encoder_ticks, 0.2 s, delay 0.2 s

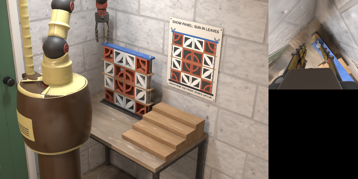R joints -32 30 22 67 0 60 -25, 628 378 488, 0 1 -100, 84 -54 0, 56. Torso joints 410. Base. Camera -918 -1638 1255, 62 67 -41, 74 -67 1
1681,2390,2304,2809,2052,2727,1763,56,410,0,0,2048

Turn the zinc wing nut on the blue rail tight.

1637,2386,2307,2816,2048,2727,1810,56,410,0,0,2048
